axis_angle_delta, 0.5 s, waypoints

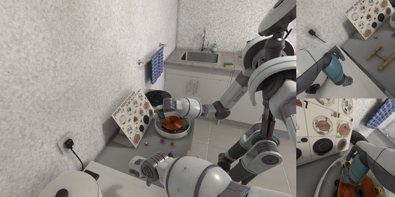R 604 -68 828, 2 -1 -100, 58 -82 1, 17, tips 24 32 133, 25 84 135, 9 54 83. L 522 501 955, 1 0 -100, -95 31 -1, 50, tips 21 -10 153, 21 -106 155, 8 -54 93. Base. Camera 301 879 1702, 33 -76 -56, -93 -37 -4

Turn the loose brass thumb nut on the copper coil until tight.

right position: 0.4 0.0 -0.2; rotation: -0.01 0.01 1.00 52.6; gripper: 1.6; thumb: 0.0 0.1 0.0; index: 0.0 -0.1 0.0; middle: 0.0 0.0 0.9
left position: 0.0 0.0 0.0; rotation: -0.05 0.63 -0.77 0.5; gripper: 4.9; thumb: 0.0 0.0 0.0; index: 0.0 0.0 0.0; middle: 0.0 0.0 -0.1
base: 0.0 0.0 0.0
